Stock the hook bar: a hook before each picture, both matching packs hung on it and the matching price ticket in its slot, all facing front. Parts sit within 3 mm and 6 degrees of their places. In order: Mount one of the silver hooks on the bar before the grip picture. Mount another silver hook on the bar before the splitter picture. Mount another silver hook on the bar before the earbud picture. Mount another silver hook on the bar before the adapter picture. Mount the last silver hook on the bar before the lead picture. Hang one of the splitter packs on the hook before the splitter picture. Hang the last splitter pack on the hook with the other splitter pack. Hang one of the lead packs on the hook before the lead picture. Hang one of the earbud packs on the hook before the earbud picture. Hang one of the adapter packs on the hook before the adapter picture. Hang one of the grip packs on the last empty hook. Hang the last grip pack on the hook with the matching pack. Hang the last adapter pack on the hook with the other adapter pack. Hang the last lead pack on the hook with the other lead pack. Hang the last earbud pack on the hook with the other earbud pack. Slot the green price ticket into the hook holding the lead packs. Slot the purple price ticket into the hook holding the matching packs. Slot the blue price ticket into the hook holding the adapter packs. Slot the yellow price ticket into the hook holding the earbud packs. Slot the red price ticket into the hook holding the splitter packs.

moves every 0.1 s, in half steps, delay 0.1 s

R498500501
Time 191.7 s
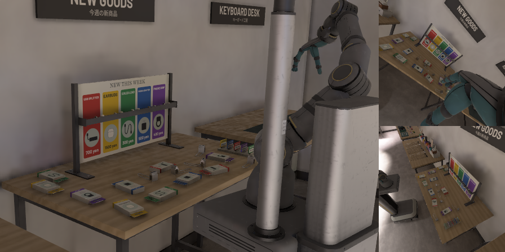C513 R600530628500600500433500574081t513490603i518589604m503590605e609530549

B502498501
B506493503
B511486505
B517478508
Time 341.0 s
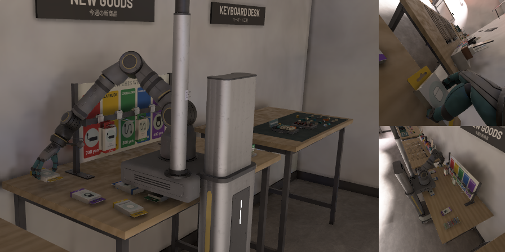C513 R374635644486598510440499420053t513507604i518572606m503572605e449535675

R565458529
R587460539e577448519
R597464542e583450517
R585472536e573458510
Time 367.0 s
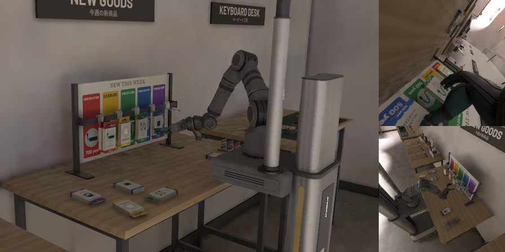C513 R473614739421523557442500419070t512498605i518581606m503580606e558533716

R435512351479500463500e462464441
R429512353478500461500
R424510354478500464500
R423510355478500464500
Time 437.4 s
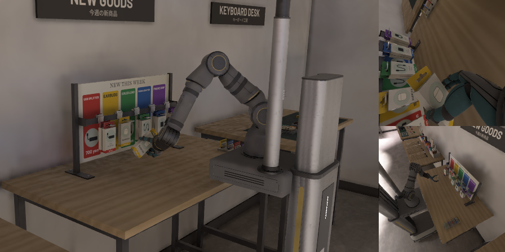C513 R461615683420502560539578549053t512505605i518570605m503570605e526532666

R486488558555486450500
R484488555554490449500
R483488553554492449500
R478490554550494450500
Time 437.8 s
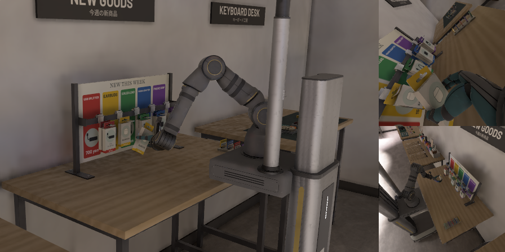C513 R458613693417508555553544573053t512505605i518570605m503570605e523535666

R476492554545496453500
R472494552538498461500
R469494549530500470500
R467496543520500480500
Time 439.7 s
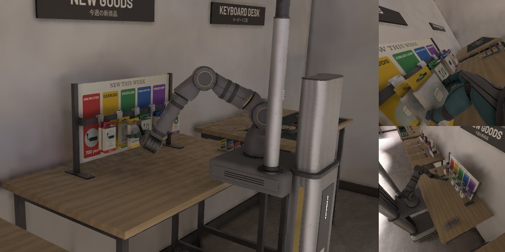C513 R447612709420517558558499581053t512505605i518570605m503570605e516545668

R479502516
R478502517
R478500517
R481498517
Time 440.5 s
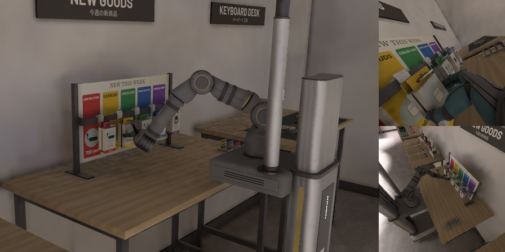C513 R440612714420517558559499581053t512505605i518570605m503570605e514549670

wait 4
Rt501508500i500495500m500497500
Rt499500500i500499500m500499500
Rt500499500i500501500m500501500
Rt500499500i500502500m500502500
Rt500499500i500502500m500503500
Rt500498500i500503500m500503500
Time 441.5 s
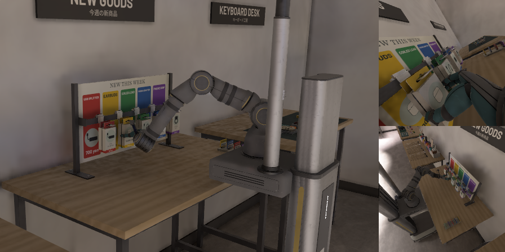C513 R440613714420517558558500581057t513503604i518572605m503572605e514549670

Rt500495500i500507500m500506500
Rt500496500
Rt500499500
hold
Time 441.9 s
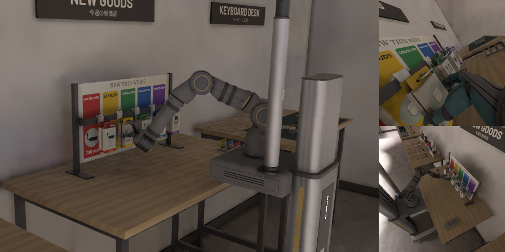C513 R440613714420517558558499581068t512499604i518579605m503578605e514549670

Rm500501500
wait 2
R516500491
R534500482497502500500
R564502479493512500500
R590502489487526500500t500503500i500497500m500497500
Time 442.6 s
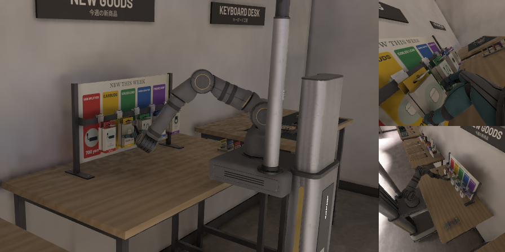C513 R443613712420518558559500581067t512499604i518579605m503579605e515548669

R608506513477548500500t500508500i500491500m500492500
R615508536467566500500t500512500i500487500m500488500
R613512552461578502500t500512500i500488500m500488500
R610512555459584506500t500511500i500488500m500488500
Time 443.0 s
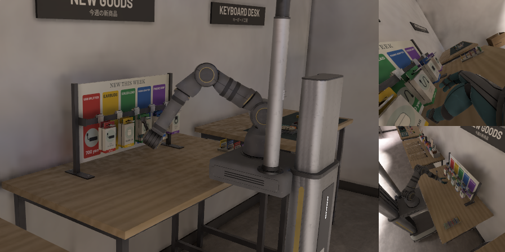C513 R462614714439527574578510561048t513508605i518569605m503570605e518542671

R607512554460586510500t500510500i500488500m500488500
R606512553460586513500t500510500i500492500m500490500
R607510552462586516500t500509500i500495500m500494500
R606510550463584518500t500504500i500497500m500497500
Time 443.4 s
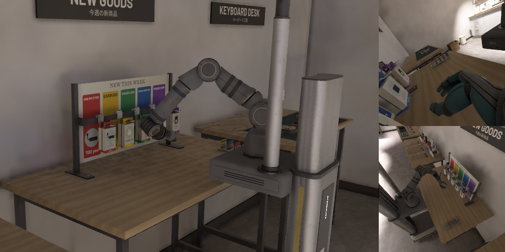C513 R481617723477543587596524514023t513521605i518556605m503556606e521538679

R606508547466584521500t500500499i500499500
R605508546468584524500t500504499i500496499m500497499
R604508544472586526500t500502500i500499500m500499500
R601508544475586529500t500504499i500497499m500498499
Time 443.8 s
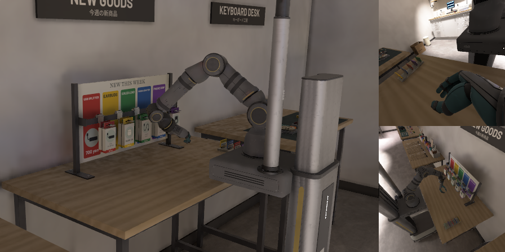C513 R500619731512559580586534462016t513525604i518553605m503553605e528534689

R601506544477586530500t500500501i500501500m500501500
R598506543479584531500
R594504544481584532500
R590504545484584532500
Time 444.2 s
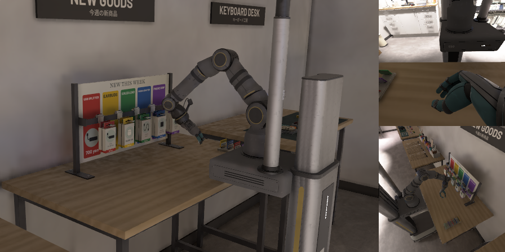C513 R518621737535573559550539422016t513525605i518553605m503553605e538530698

R587504545490586533500
R585502546491586532500
R582502548494586532500
R579502551495586534500
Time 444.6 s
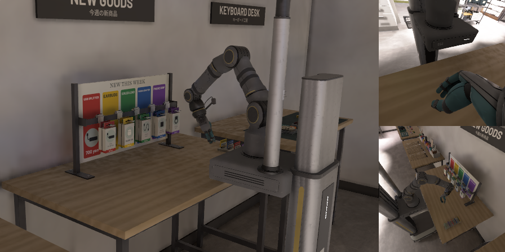C513 R532622744543584533498538407016t513525605i518553605m503554605e549527705

R576502553500586533500
R574502551501586532500
R573500553503586530500
R571500554505586529500
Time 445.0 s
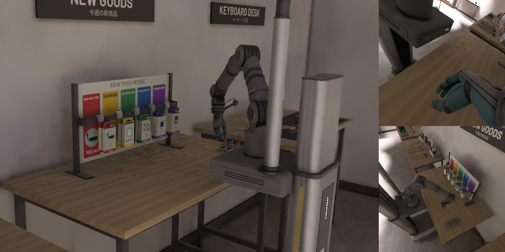C513 R545622751538592512447532422016t513525605i518553605m503554605e560526709

R568502554506586528500
R568502554508586527500
R567504552508586527500
R566502550511588527500
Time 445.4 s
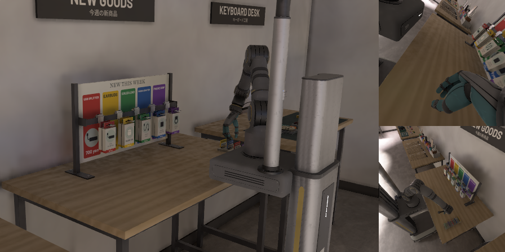C513 R557623760525597499411522460016t513525605i518553605m503554605e570526711

R565504549511588524500
R564506547513588523500
R565510546511586522500
R567514542511584522500
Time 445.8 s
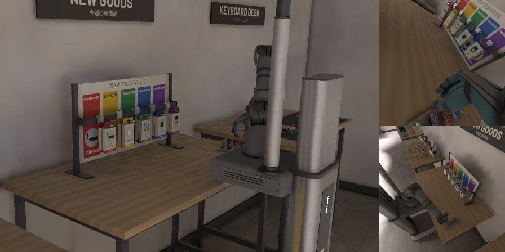C513 R567624768508600496401509511016t513525605i518553605m503554605e579526711

R564522534511574517500
R555528529510562513500
R540536520507544510500
R525538513505528506500
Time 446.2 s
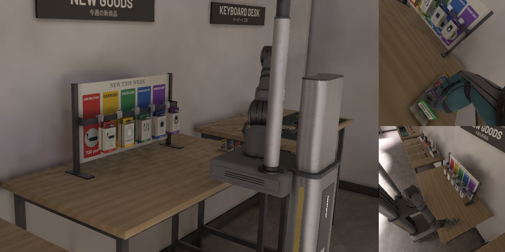C513 R576627774498600500412498548016t513525605i518553605m503554605e585526710

R512528506
hold
hold
hold
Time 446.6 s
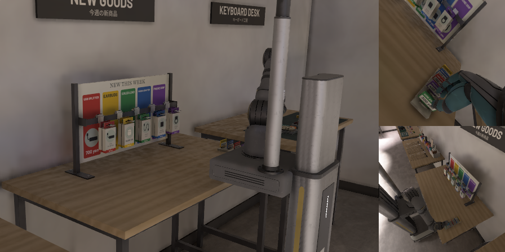C513 R580632775496600503419495558016t513525605i518553605m503554605e588528712

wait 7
R497508500
R498518501
R498530501
R498534501
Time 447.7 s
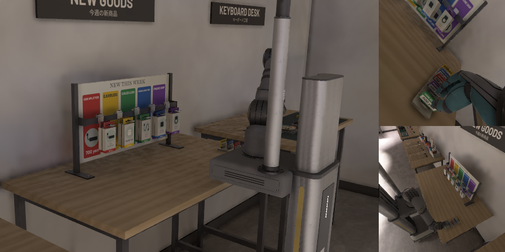C513 R580633775496600503419495558016t513525605i518553605m503554605e588529712

R498534501
R498526501
R498516501
hold
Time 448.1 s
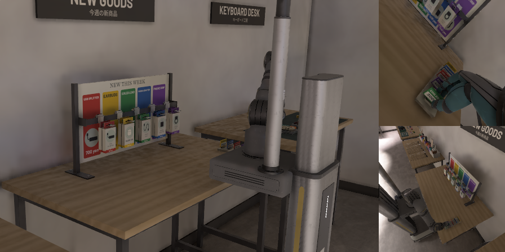C513 R580638775496600503419495558016t513525605i518553605m503554605e590532715

hold
Rt500505499i500499500m500498500
Rt500507499i500497500m500495500
Ri500496500
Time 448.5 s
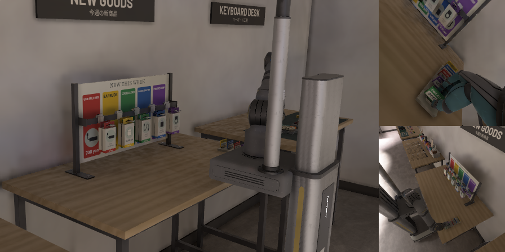C513 R579639775496600503419495558015t513526605i518553605m503553605e590533715

Rt500504500i500496500m500495500
Rt500503500i500496500m500495500
Rt500503500i500496500m500495500
Rt500501500i500496500m500497500
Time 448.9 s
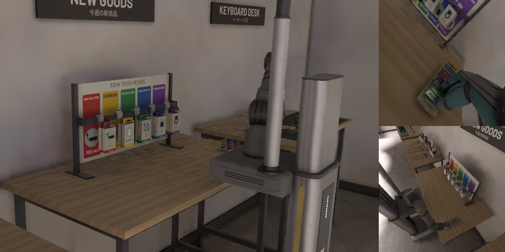C513 R579639775496600503419495558003t513532604i518549605m503547605e590533715

Rt500499500i500496500m500501500
Rt500502499i500499500m500499499
Rt501507498i499498499m500497499
Rt501511496i499496498m500496498
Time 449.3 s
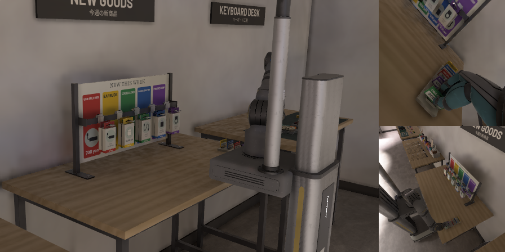C513 R579639775496600503419495558002t513531605i518546606m503546605e590532715

Rt501512496i499494497m501495498
hold
R497490500
R497480500
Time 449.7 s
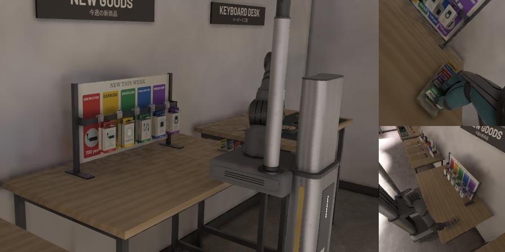C513 R579639775496600503419495558000t513533604i517546605m504545605e590533715

R500464500
R500454500
R500454500
R497460500
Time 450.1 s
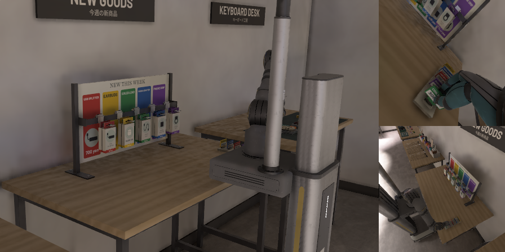C513 R580635775496600503419495558000t513533604i517546605m504545605e589530713

R498474501
hold
hold
hold
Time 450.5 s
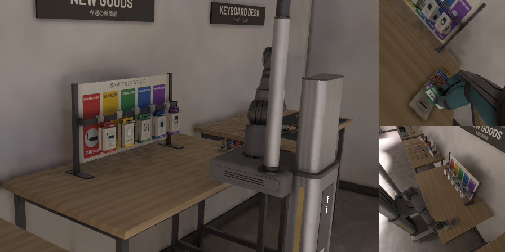C513 R579630775496600503419495558000t513533604i517546605m504545605e588527711

hold
R494482499t500508497i500495498
R485462497t500507498i500496499m500496499
R462438489502500499500t500506498i500497499
R435424481m500497498
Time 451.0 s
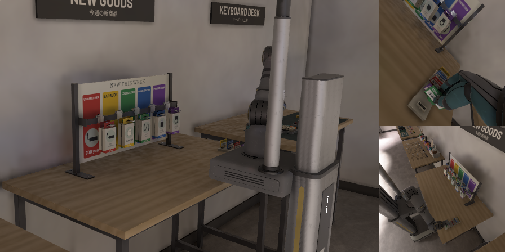C513 R579627775496600503419495558000t513533604i518546605m504545606e587526709

R405418471503498498500t500506498i500497499
R383420466t500505498
R365424462503496498500m500498499
R360430461t500505499i500498499
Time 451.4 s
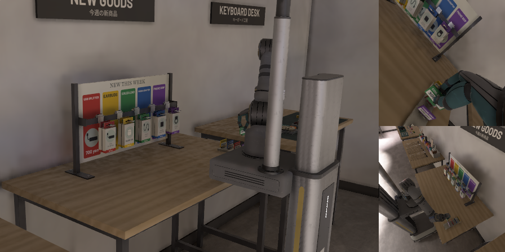C513 R565614771497600504418495558000t513533604i518546605m504545605e580518698

R357436461502496499500
R357438463t500505499
R355442462
R355442465500498500500
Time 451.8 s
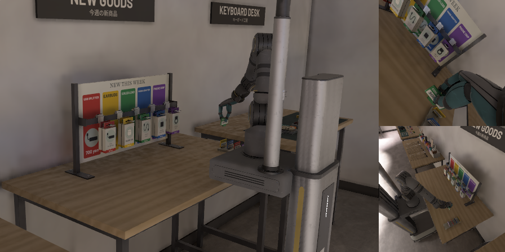C513 R542603765498600505417495556000t513533605i518547605m504545605e573513686

R355444465501498502500
R353444466501498502500
R353446466501498502500
R353448466
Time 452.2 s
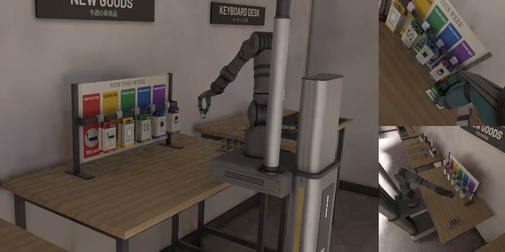C513 R520594760498600506417495555001t513533605i518547605m504545605e570512681

R355450467500498503500
R355450467
R353452469
R350454468500498503500
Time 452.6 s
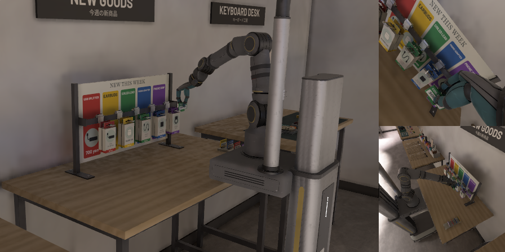C513 R492584753497600506416495554001t513533605i518547605m504545605e565513683

R349456469
R351460470501498504500
R357470471
R369482474
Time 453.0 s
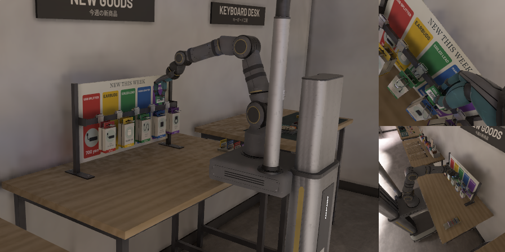C513 R467577748497600506415494553001t513533605i518547605m504545605e555517689

R393498478
R421510485
R450522490
R472526496
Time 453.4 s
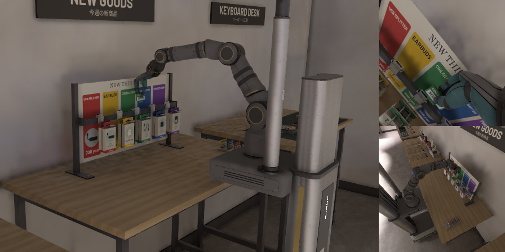C513 R449575744496600506415493553001t513533605i518547605m504545605e542524693

R487522500
hold
hold
hold
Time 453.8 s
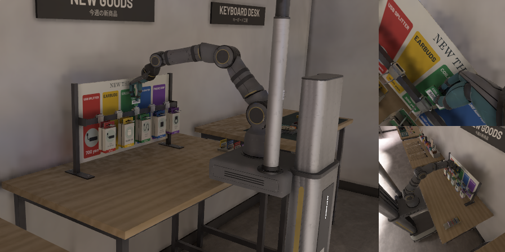C513 R443579743495600506415493553001t513533605i518547605m504545605e539527694

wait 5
R503500500
hold
hold
R501498502
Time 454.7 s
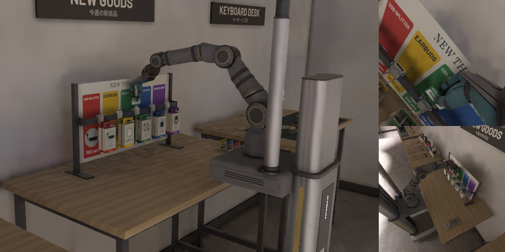C513 R444579743495600506415493553001t513533605i518547605m504545605e539526694

R501498502
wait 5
R500502503496496498500
R500504503494492495500
R500506503494492495500
R500506503
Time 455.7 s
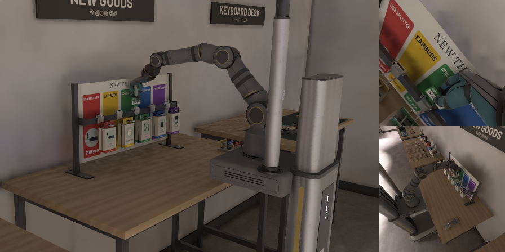C513 R444580744497600504414495551001t513533605i518547605m504545605e539527695

R501506502
R501508502
R500508500500496500500
R500508500500492500500
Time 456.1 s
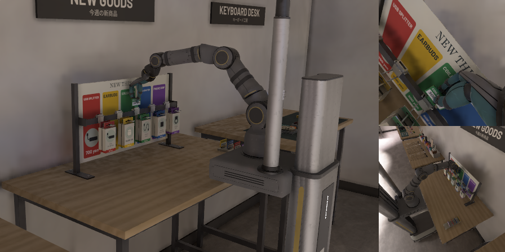C513 R444581744497600503413496549001t513533605i518547605m504545605e538528696

R501508502500488500500
R501508502500490500500
R501506502500492500500
R500506500
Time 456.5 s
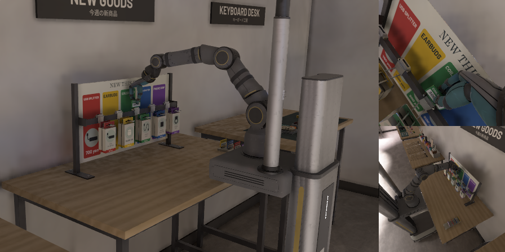C513 R444583744497600503410496544001t513533605i518547605m504545605e539528697

hold
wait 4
Rt499502499i500499500m500499500
Rt499500500i500499500m500499500
Rt500499500i500501500m500501500
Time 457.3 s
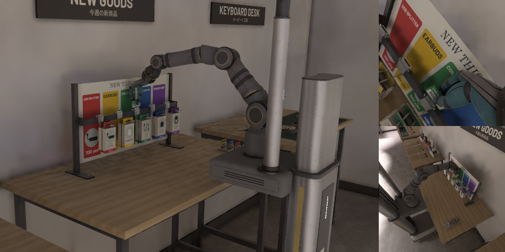C513 R444583744497600503410496543001t513533605i518547605m504545605e539529697

Rt500498500i500502500m500502500
R501500502t500498500i500503500m500503500
Rt500497500i500503500m500503500
Rt500495500i500504500m500506500
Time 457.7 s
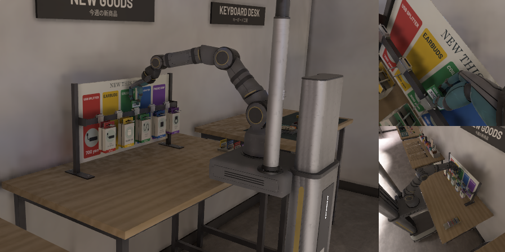C513 R444583744497600503410496543005t513531605i518549605m504547605e539529698

Ri500502500
Rm500503500
hold
hold
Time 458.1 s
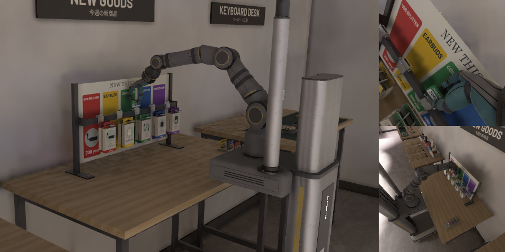C513 R444583744497600503410496543014t513526605i518552605m504552605e539529698

Ri500501500
hold
hold
R501482502
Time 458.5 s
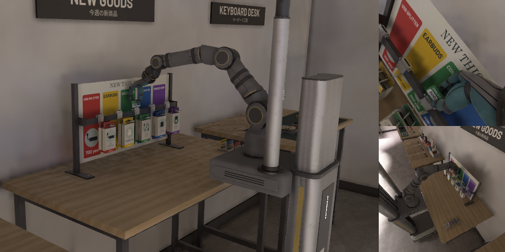C513 R444583744497600503410496543014t513526605i518553605m504552605e539529698

R504464499
R517440502
R536434508t500499500i500501500m500501500
R574460521499502498500
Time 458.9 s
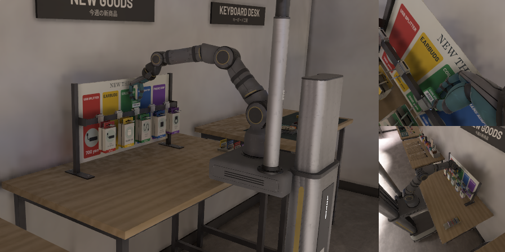C513 R444578744497600503410496543014t513526605i518553605m504552605e540528697

R608498533
R633534539500504500500
R640554542498504501500
R643564542498504501500
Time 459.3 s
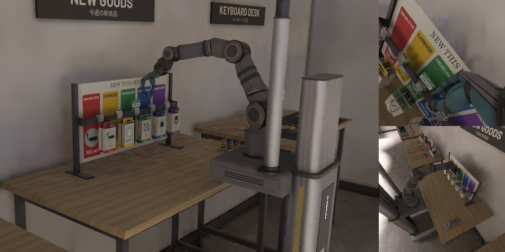C513 R459575748497600503410496544016t513525605i518554605m504553605e550521695

R641568543499504498500
R640568542500504500500
R638568543500506500500
R640566545
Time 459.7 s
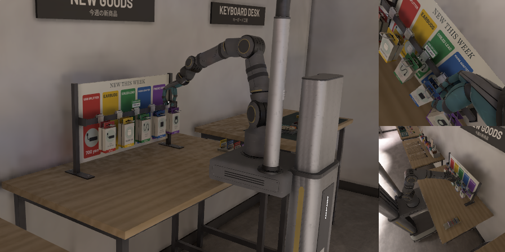C513 R483586755497600503411496546016t513525605i518554605m504553605e562516692

R641564543499506498500
R641562543
R641560543500506500500
R642558545e551508527
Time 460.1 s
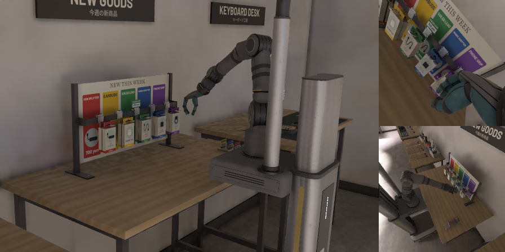C513 R507597762497600502413496549016t513525605i518554605m504553605e570515692

R644558544500506500500
R644556544500506500500
R644554544500506500500
R642554545500506500500
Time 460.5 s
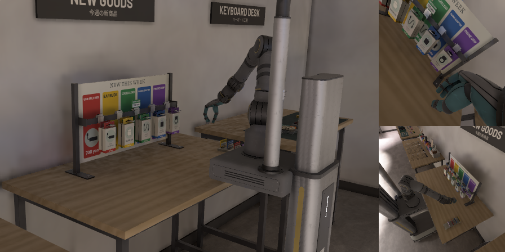C513 R531607769496600502415495552016t513525605i518554605m504553605e578517697

R642556545500508500500
R638560543500508500500
R629564540499508498500
R603566532499506498500
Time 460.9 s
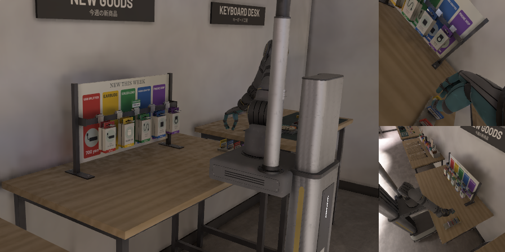C513 R555617777495600503417495555016t513525605i518554605m504553605e588522703

R573566523
R542558513
R522548506502502499500
R507530502
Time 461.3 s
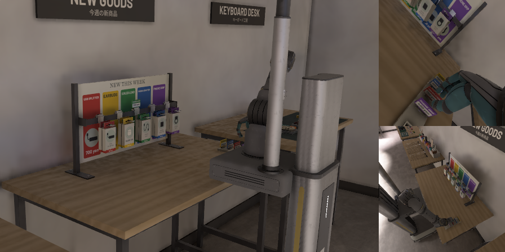C513 R570628781496600502418495558016t513525605i518554605m504553605e596530710

hold
hold
R500500500
hold
